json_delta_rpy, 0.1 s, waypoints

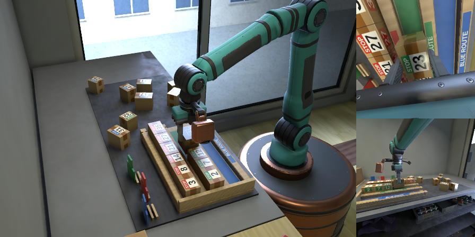R 590 336 106, 1 0 -100, -95 -32 -1, 49. Camera 677 1324 852, -4 -83 -56, -100 5 0

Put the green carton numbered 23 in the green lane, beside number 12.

{"arm": {"position": {"x": -2.7, "y": 4.6, "z": -17.2}, "rotation": {"roll": 0.3, "pitch": 0.2, "yaw": -0.2}, "grip": 0.43}}
